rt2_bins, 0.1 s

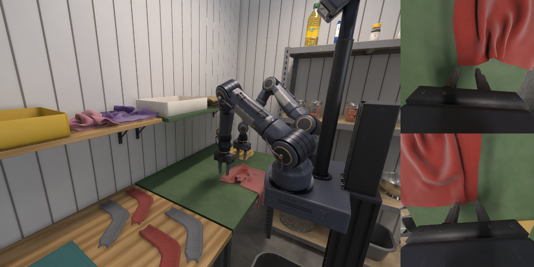R 442 -271 63, -1 1 -100, 100 1 -1, 37. L 440 -16 65, -2 0 -100, -100 -1 2, 38. Base. Camera -39 904 585, 56 -79 -27, -82 -58 1

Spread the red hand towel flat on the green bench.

0 128 127 124 126 138 128 169 128 126 123 126 138 126 168 128 128 128
